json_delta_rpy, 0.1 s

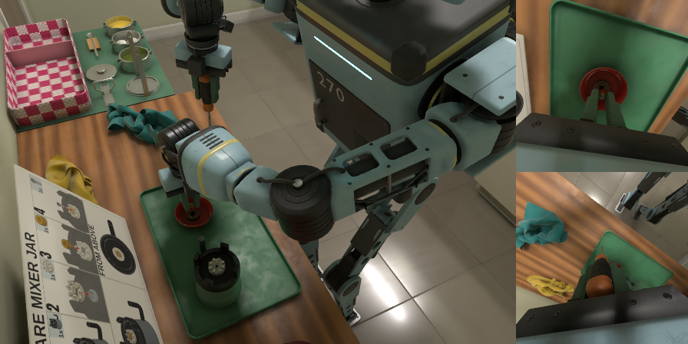R 340 -201 266, 0 0 -100, -64 77 0, 29. L 452 -93 57, 0 0 -100, -100 9 0, 15. Base. Camera 638 496 821, -36 -57 -73, -86 52 2

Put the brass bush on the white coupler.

{"right": {"grip": 0.00}, "left": {"position": {"x": 0.0, "y": 0.9, "z": 17.9}, "grip": 0.00}}
